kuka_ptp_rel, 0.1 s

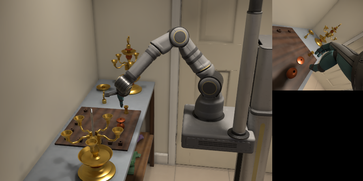R joints 9 31 33 107 -69 77 135, 485 -12 162, 7 -22 -97, 22 -95 22, 37, tips 12 15 104, 20 64 105, 6 64 105. Torso joints 490. Base. Camera 146 1336 857, 17 -89 -42, -98 -18 -2

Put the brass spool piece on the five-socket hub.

PTP_REL {A1 2.70, A2 0.68, A3 -1.39, A4 -1.05, A5 1.51, A6 -1.61, A7 -0.95}
GRIP(37.3)
